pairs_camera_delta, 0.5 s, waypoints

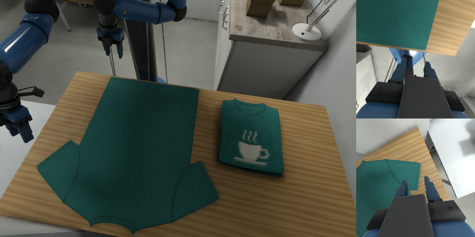R -524 54 621, -19 76 63, -91 -38 18, 46. L -292 -300 849, -14 49 86, -98 -21 -4, 48. Base. Camera 787, 3 -51 -86

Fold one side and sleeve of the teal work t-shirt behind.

R: position x=-25 y=+28 z=-28 rotation rx=-1.9 ry=+7.7 rz=+14.1 grip=-3 | L: position x=-63 y=-13 z=-13 rotation rx=+0.8 ry=-3.6 rz=+1.1 grip=-5 | base forward=+0 left=+0 turn_left=+0.0
